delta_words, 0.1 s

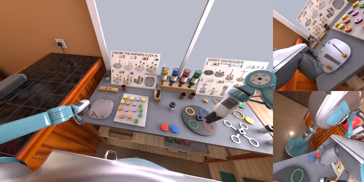R 356 419 185, 0 100 0, -89 0 -46, 10, tips 15 29 124, 16 65 125, 6 44 74. L -319 547 304, -7 99 12, -16 10 -98, 0, tips 19 -38 106, 19 -52 108, 7 -46 62. Base. Head 9 49. Camera 621, 0 75 66, 100 0 0

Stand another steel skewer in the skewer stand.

R open 1t499500500i499500500m500500499 L left 1 down 4 away 1t502491495i502510493m500500500 E500500
